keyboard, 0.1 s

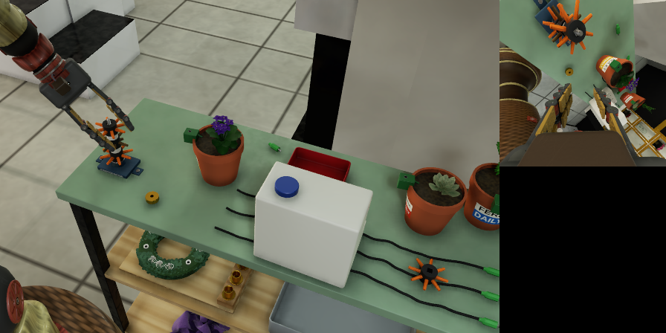R -287 715 824, 57 82 -8, 71 -44 54, 48. Base. Camera 914, 1 70 71, 100 -1 0

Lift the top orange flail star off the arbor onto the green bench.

> a4 r3 w5 i1 e3 j2
